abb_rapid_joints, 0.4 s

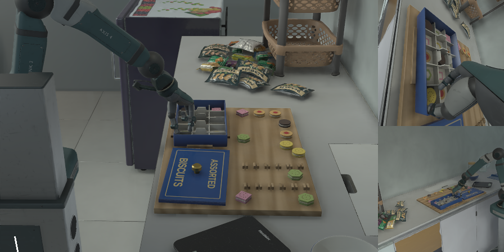R joints 68 4 128 16 -28, 221 -412 62, -27 -8 -96, 69 -71 -14, 22, tips 16 22 124, 15 74 125, 6 44 70. Torso joints 535. Base. Camera -1228 -470 783, 90 3 -44, 2 -100 -1
MoveAbsJ [68.3,3.9,127.9,16.0,-28.2], vmax, fine, tool0;
g_MoveTo 21.8;
Set_thumb [15.6,21.8,124.0];
Set_index [15.2,73.5,125.1];
Set_middle [6.3,43.6,70.0];
Set_torso [535.0];
Set_base [0.0,0.0,0.0];

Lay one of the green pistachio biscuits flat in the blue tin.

MoveAbsJ [72.9,5.5,121.3,20.7,-26.6], vmax, fine, tool0;
g_MoveTo 26.8;
Set_thumb [15.5,15.3,124.0];
Set_index [15.2,78.1,125.1];
Set_middle [6.3,43.6,72.0];
Set_base [-0.1,0.0,0.0];
